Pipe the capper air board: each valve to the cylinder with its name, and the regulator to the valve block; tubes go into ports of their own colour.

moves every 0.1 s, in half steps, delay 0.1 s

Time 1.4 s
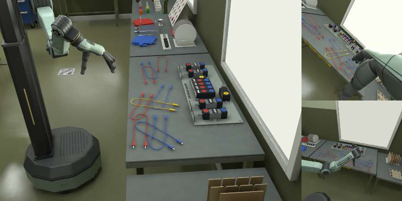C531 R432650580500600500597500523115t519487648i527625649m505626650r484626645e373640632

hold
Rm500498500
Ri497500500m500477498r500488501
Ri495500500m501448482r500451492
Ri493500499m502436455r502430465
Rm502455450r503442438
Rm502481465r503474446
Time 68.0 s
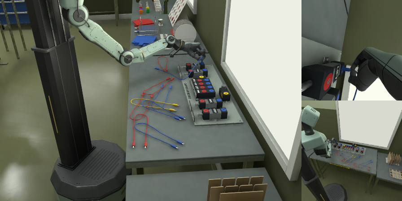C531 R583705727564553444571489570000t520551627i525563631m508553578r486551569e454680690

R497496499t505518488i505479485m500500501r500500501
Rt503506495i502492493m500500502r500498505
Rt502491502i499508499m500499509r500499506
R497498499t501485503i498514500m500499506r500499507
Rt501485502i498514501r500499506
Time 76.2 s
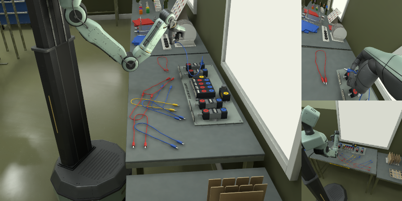C531 R536669715498599514564490576000t521542628i525566631m508554576r486552568e464679669

R569444442491506482500
R575452439488506481500t502509496i502491495
R576460439487506480500t502511495i502490494
R577468436487506480500t502513494i502488493
R578474433487506480500t503514493i503487492
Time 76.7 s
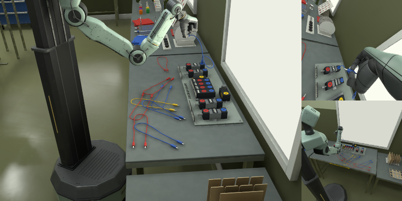C531 R556654698516599504566486574000t521542628i525566631m508554576r486552568e476667664

R581480434486506480500t503515492i503486491
R583486433485506479500t503516492i503485491
R582492431485506479500
R581500430484506481500
R579512430482506482500
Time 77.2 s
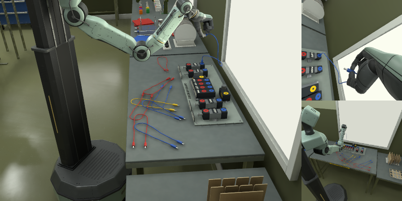C531 R580649679533594490567484572000t522542628i526566631m508554576r486552568e483659657

R576524430482504482500
R569544433482504482500
R558562437482506482500
R539584449482506482500
R521600458483504484500
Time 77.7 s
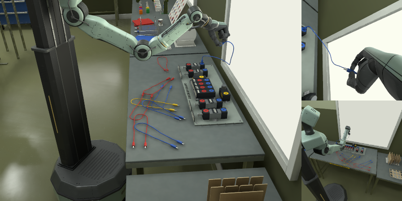C531 R600657659545585473568486572000t521542628i526566631m508554576r486552568e484657652

R505610466482504487500
R491610469482504487500
R468604469483504489500
R446590465486504489500t503514493i502487492
R424566465487504491500t503510495i501490494m500500499r500500499
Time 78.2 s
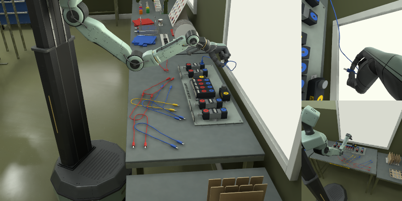C531 R600684648553574458570490571000t521542628i526566631m508554576r486552568e471673651

R413546470487504493500t503508497i502492496
R436546481491502496500t502510496i502491495
R471554492495502498500t502512495i502489494
R495544498t502511495i501490494
R500528500t502507497i501493496
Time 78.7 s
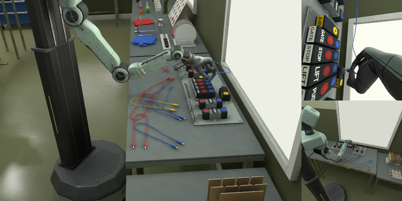C531 R584699641557566450571492570000t522542629i525566631m508554575r486552567e451689651

R500512500
Rm500500501
Rr500500501
hold
hold
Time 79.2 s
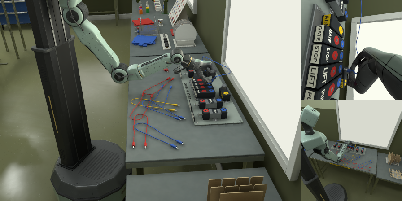C531 R584703641556566450571492570000t522542629i525566631m508554576r486552567e450690652

hold
hold
R498498501
hold
hold
hold
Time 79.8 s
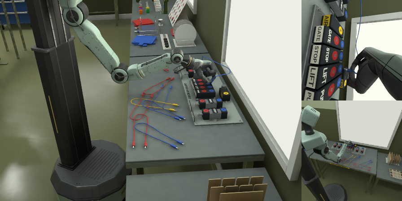C531 R584703641556566450571492570000t522542629i525566631m508554576r486552568e450690652

R501508502491500491500
R499518503485502483500i501494497
R497520504489502488500
R497514504495500496500t502506497
R496508502
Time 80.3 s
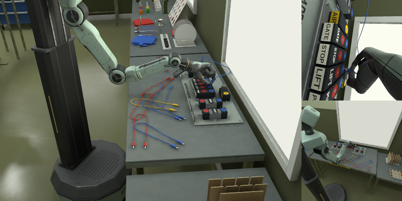C531 R584706641561557445571492570000t522542629i525566631m508554576r486552568e446692653

R496504502i500495497
R496502505
R493502508
R491500509t502506498
R493500508t502507497i502493496
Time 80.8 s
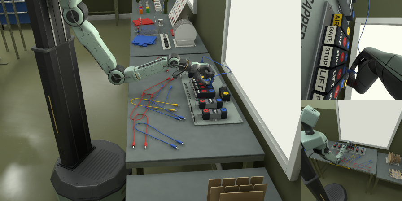C531 R582707642561557445571492570000t522542629i525566631m508554576r486552568e445693654

Rt501505498i501494497
hold
R498502501
hold
Rt502506497
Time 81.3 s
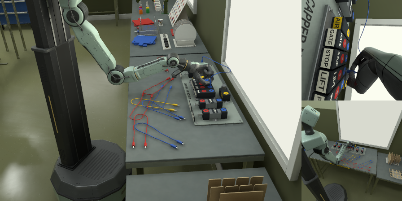C531 R581707643561557445571492570000t522541629i525566631m508554576r486552568e444694654

hold
hold
Rt502510495i502490494m500499502r500499501
R500502500t503516492i504485490r500499502
R500508500t504523487i505479485r500499501
R499516498502500499500t504526484i505476482m500501499
